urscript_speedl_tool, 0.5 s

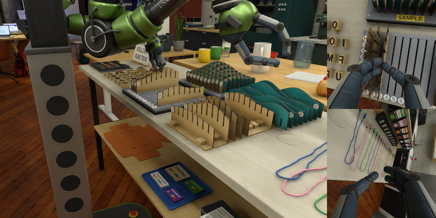R 244 94 552, 74 59 -32, 54 -81 -23, 12, tips 0 -15 145, 12 14 147, -12 14 147. L -20 257 1179, 19 93 30, 55 15 -82, 0, tips 0 9 144, 12 -6 146, -12 -6 146. Base. Camera 381, 0 36 93, 100 1 0

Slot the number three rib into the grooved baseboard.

speedl(in_tool([0.000, 0.000, -0.001, 0.00, 0.00, 0.00]), a=5) # right
rq_move(230) # right
set_thumb([0.000, 0.000, 0.000]) # right
set_index([0.000, 0.000, 0.000]) # right
set_middle([0.000, 0.000, 0.000]) # right
speedl(in_tool([-0.006, 0.001, 0.006, -0.02, 0.01, -0.01]), a=5) # left
rq_move(255) # left
set_thumb([0.000, 0.035, 0.021]) # left
set_index([0.000, -0.031, 0.019]) # left
set_middle([0.000, -0.028, 0.017]) # left
set_base([0.000, 0.000, 0.000])
